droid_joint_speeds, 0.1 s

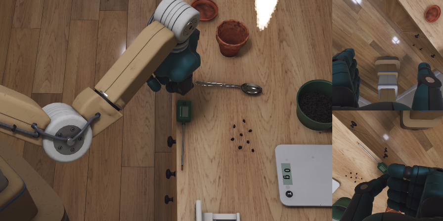R joints 26 40 83 -139 109 94, 526 -455 175, 0 2 -100, 0 100 2, 0, tips 0 -1 180, 43 10 145, 14 10 145, -14 10 145, -43 10 145. L joints 82 -4 23 13 -99 114, 684 -9 303, 0 0 -100, 0 -100 0, 156, tips 0 97 180, 43 -93 183, 14 -93 183, -14 -93 183, -43 -93 183. Torso joints 684. Camera -8 -938 1335, 36 33 -87, 71 -71 2

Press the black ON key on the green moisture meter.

[0.19, -0.28, -0.59, -0.35, -0.33, -0.23, 1.00, 0.000, 0.000, 0.013, 0.000, 0.000, 0.000, 0.000, 0.000, 0.000, 0.000, 0.000, 0.000, 0.000, 0.000, 0.000, -0.01, -0.01, 0.02, -0.01, -0.01, 0.01, 0.00, 0.000, 0.000, 0.000, 0.000, 0.000, 0.000, 0.000, 0.000, 0.000, 0.000, 0.000, 0.000, 0.000, 0.000, 0.000, 0.000]
